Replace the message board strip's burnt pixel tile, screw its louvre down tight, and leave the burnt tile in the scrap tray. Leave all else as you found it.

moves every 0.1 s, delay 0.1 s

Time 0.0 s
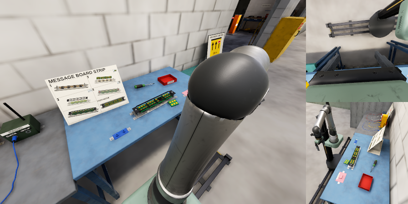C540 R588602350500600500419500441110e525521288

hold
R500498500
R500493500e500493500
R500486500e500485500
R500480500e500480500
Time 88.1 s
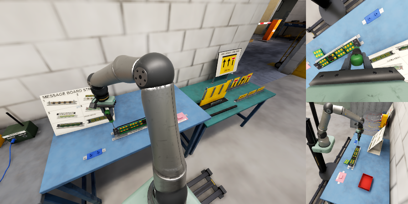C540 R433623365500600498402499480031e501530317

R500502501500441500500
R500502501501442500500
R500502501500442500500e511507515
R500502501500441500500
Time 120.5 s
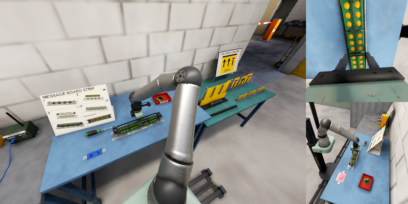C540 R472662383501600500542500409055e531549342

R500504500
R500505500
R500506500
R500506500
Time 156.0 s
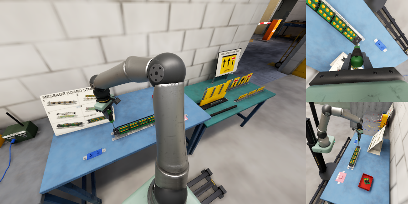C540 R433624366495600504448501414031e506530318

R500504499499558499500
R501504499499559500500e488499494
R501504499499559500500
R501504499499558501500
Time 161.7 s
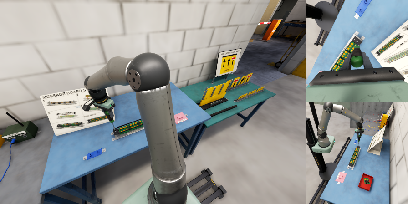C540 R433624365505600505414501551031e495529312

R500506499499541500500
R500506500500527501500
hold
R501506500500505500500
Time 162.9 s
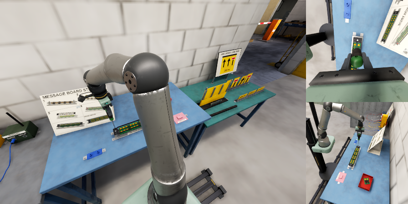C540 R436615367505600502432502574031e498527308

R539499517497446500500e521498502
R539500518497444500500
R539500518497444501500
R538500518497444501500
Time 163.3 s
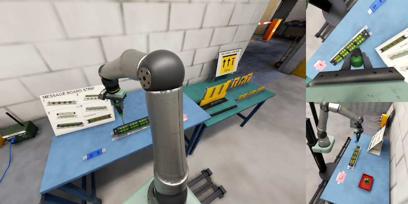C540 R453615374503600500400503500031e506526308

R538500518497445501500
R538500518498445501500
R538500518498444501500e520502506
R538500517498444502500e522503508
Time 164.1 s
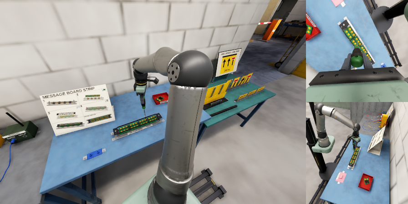C540 R487615390500600497514497401031e524529314

R539500517499444503500
R538501518500445503500
R535502516500450503500e531514512
R529504514500457503500
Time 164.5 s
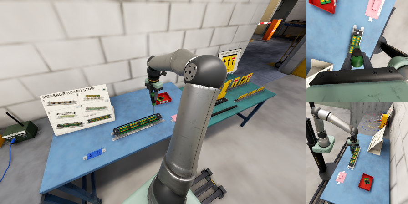C540 R504615398499600495583499445031e537534319

R518510509500473502500
R507514503500488501500
R502510501
R501504500500499500500
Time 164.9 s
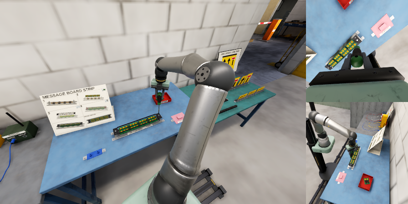C540 R511619401498600494597501477031e543537322

hold
hold
R500503500501500500500
R500506501
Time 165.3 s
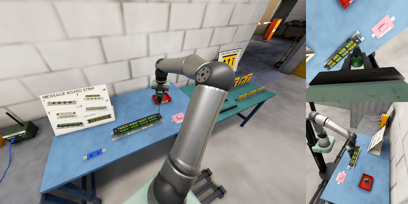C540 R511620401498600494597501477031e543537322

R500508501
R500509501500504500500
R500505500500524500500
R499504500500546501500
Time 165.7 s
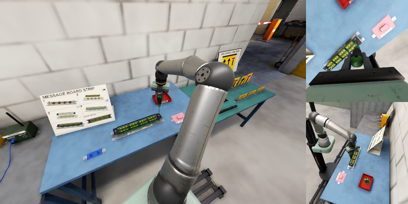C540 R511623401497600495595501470031e541537323

R499504500500556500500
R499503500500558500500
R499503500500558501500
R500503500500558501500
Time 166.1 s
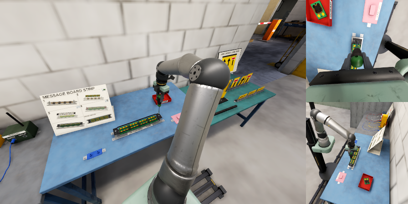C540 R511623401495600499541502409031e534533319

R499503500500559500500e487494494
R499503500500558500500
R500503500500558501500
R500503500500558501500
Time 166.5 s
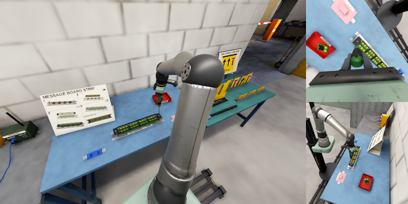C540 R511623401496600504455502411031e527530316

R500503501500558501500
R500503501500559501500
R499503500500558501500
R499503500500558501500
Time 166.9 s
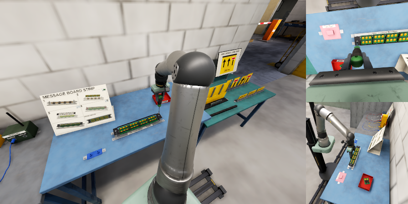C540 R511623401500600506402502479031e521529315

R500503500500558501500
R500503500500558501500e493501504
R500503500500558500500
R500503500500558501500
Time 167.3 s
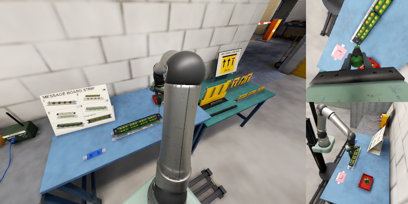C540 R511623401505600504422501563031e517529317

R500503500500559500500
R499503500500559500500
R499503500500558500500
R500503499501558500500
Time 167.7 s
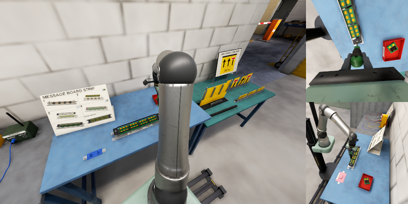C540 R511623401506600499500501600031e512530319

R500503499501558500500e496503504
R500503500500554500500
R500503501500533500500
R499503500500512500500
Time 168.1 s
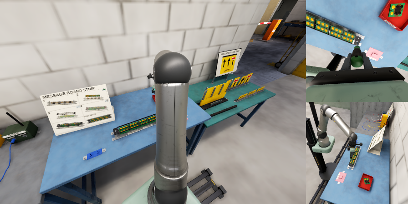C540 R511623401503600495573501569031e510531320

hold
hold
R500499500
R500495500500496500500
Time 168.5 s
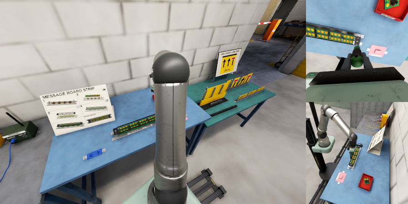C540 R511623401503600495576501565031e510531320

R500494500500475500500
R500497500500453500500
R500499500500444500500
R500500500500443500500
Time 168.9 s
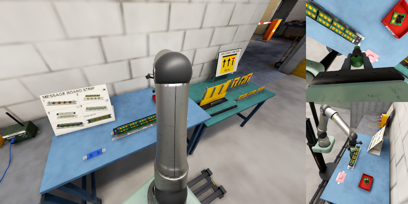C540 R511621401505600498526501597031e512530318

R500500500500443500500
R500500501500443500500
R500500500499443500500e511498496
R500500500500443500500
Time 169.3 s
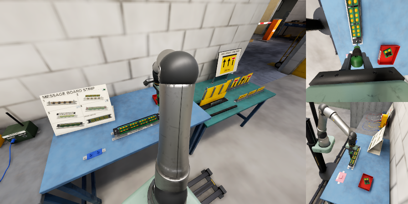C540 R511622401505600502442501581031e516529316

R500499500500443500500
R500499500500442499500
R500500501500442499500
R500500500500443500500
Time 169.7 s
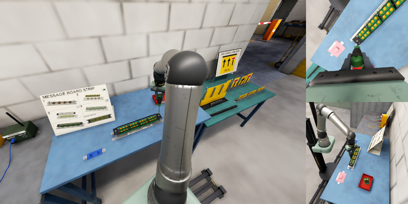C540 R511621401502600506400502506031e519529315

R500500500500443500500e514501500
R500500500500442500500
R500500500500442500500
R499500500500443500500
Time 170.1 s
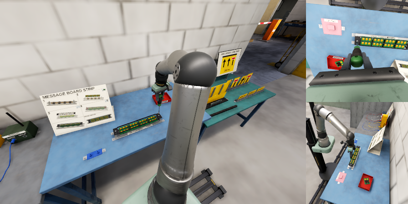C540 R511621401497600505433502426031e525529315

R500500500500443499500
R500500500500443500500e517506505
R499500499500442500500
R501500500500442500500
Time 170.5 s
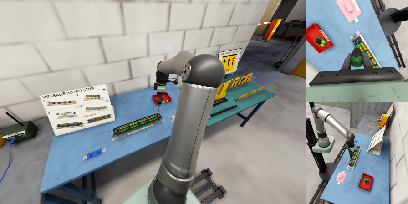C540 R511621401494600501515502401031e532532317

R500500500500443500500
R500500500500447500500
R500500500501467500500
hold
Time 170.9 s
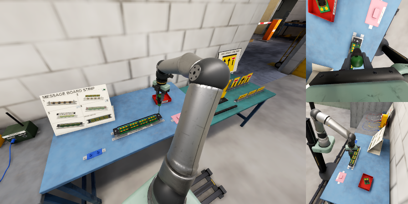C540 R511621401495600497577502436031e537534320

R500500499500499500500
hold
hold
R500500500499500500500
R501501500
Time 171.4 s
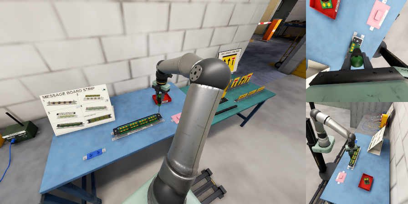C540 R511621401495600497577502437031e537535320

R501505501
R500507500500504500500
R499505500500524500500
R500505500500546500500e491495496
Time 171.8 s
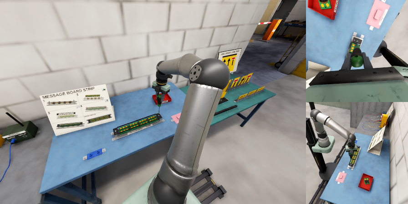C540 R511623401495600497566502425031e536534320

R500504500499556500500e488494495
R500504500499558500500e485494495
R499504500499558499500e484494495
R499504500499558499500e485495496
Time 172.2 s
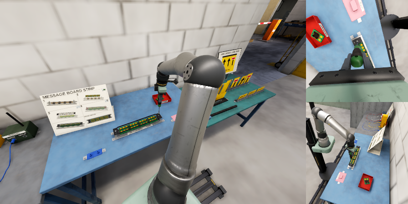C540 R511623402495600502486501401031e530531318

R500504500499558500500
R501504500500558500500
R500504500500558500500
R500504500499559500500
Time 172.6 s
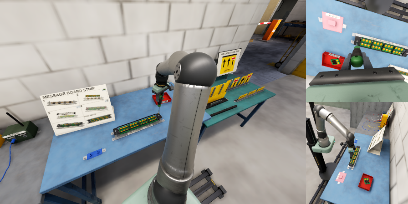C540 R511623402498600506414501448031e523529316

R500504500499559500500
R500504499500558500500
R500504499500558500500
R500504500499558500500e493502505
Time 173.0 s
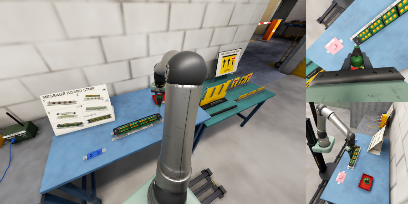C540 R511623402503600505406501534031e517529316

R500504500499558500500
R501504499500558500500
R500504499500558500500
R500504500499558500500
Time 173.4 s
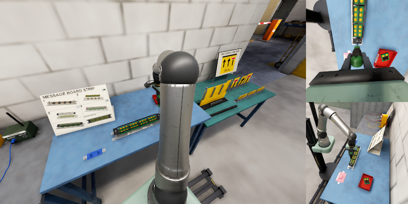C540 R511623401506600501467501594031e514530318

R500504500500558500500
R500504499500559500500
R499504499500558500500
R499504500500554500500e496503504
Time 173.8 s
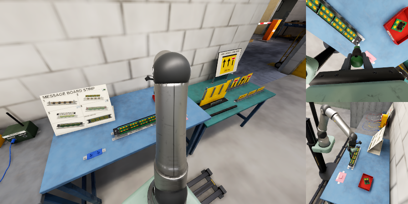C540 R511623401504600496553502585031e510531320

R499504500500534500500
R500504500500512500500
hold
hold
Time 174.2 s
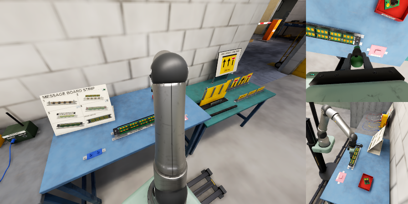C540 R511623401503600495576501566031e509531320

R500499500
R500495500500496500500
R500495500500475500500
R501497500500454500500
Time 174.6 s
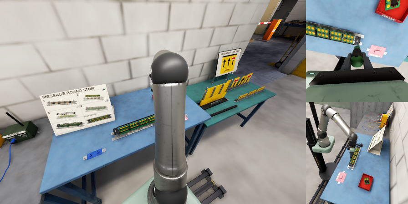C540 R511622401504600495563501577031e510531319

R500499500499445500500
R500500500500443500500
R500500500500443501500
R500499500500443501500
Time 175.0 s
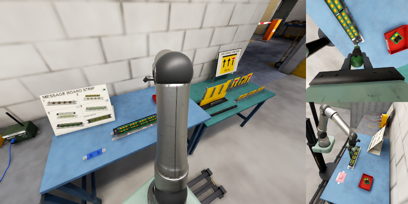C540 R511622401506600499482502598031e513530318

R500500501500443500500e511498496
R500500500500443500500
R500500500500442500500
R499500500500442500500
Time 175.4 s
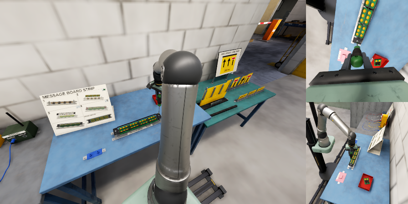C540 R511622401504600504412501548031e517529316

R500500500500443500500
R500500500499443500500
R500499500500443500500
R500500500500443500500e515502501
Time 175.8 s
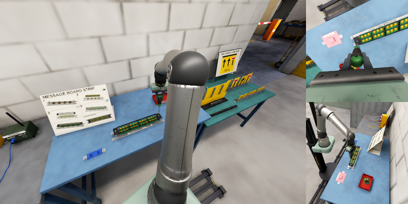C540 R511622401499600505407501463031e521529315

R500500500500442500500
R500500500500442501500
R499500500500442501500
R500500500500443500500
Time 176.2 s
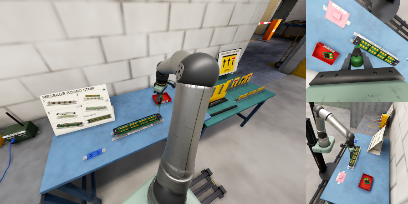C540 R511622401495600503471501404031e528530317

R500500500500443500500
R500500500500443500500e517507507
R500500499500442500500
R500500500500446501500
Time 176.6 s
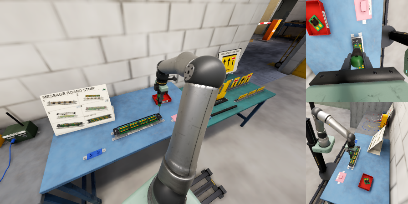C540 R511622401495600497556501417031e534533320

R500502500500467501500
R501504500
R500505500
R499505500500504500500
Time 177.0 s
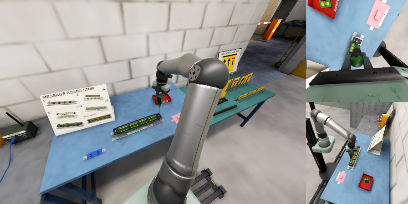C540 R511623401495600496577501437031e537535321

R500505499500524500500
R500505500500547500500
R500504500499556499500
R500504500499558499500
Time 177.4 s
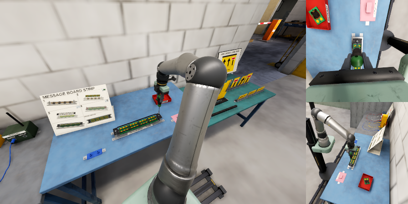C540 R511623402494600500530501405031e532532319

R500504500499559499500
R500504500499559500500
R500504500499558500500e489496497
R500504499499558499500e489497498
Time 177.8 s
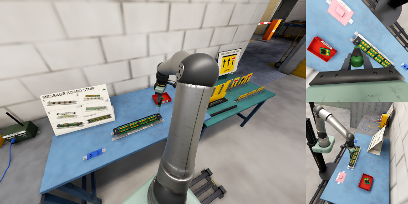C540 R511623402496600504445501417031e526530317

R500504499499558500500e487498498
R501504499499559500500e487499500
R500504499499559500500e488500502
R500504499499558500500
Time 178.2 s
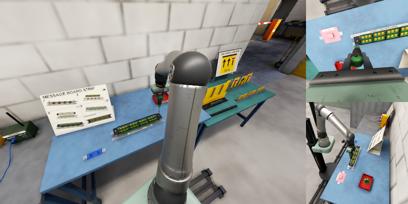C540 R511623402501600506400501491031e520529316

R500504499499558500500
R500504499499559500500
R500504499499559500500
R500504499499558500500
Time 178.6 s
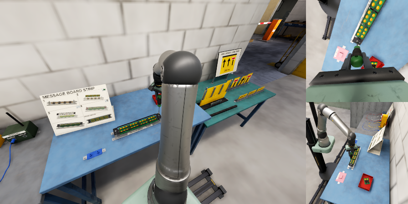C540 R511623401505600503430501571031e515529317

R500504499499558500500
R500504499499559500500
R500504499500559500500e494503507
R500504499500558500500e495503506
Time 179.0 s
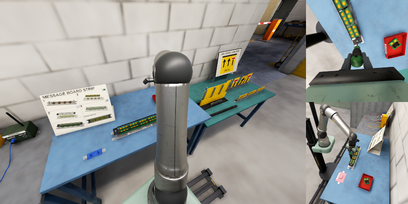C540 R511623401506600498512501599031e511530319

R500504500500558500500e494503506
R499504500499555500500
R499504500500534500500
hold
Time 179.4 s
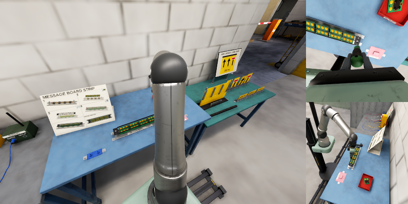C540 R511623401503600495574502567031e509531321

R500504500500502500500
R500504500
R500503500
R500499500
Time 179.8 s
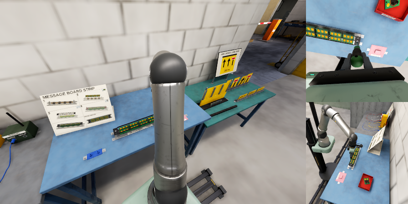C540 R511623401503600495575502566031e509531320

R500495500500496500500
R500495500500476500500
R500498500500454500500
R500500500500444500500
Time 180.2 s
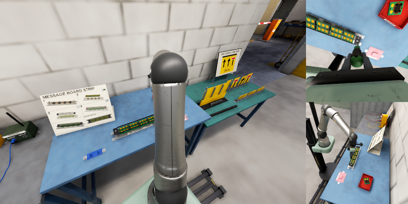C540 R511622401504600496547502588031e510531319

R500499500500443500500
R500499500500443500500
R500500501500443500500
R500500500499442500500
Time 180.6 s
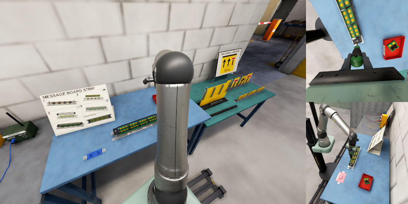C540 R511622401506600501461502592031e513529317

R500500500499443500500e512499496
R500499500500443501500
R500499500500443501500
R499500500500442500500
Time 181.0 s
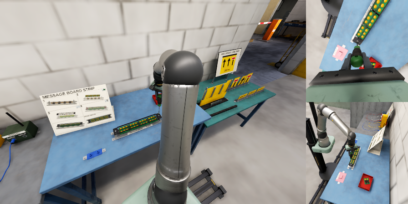C540 R511622401503600505404501528031e517529315

R500501500500442500500
R500500500500443500500
R500500500500443500500
R499499501500442500500e515503503
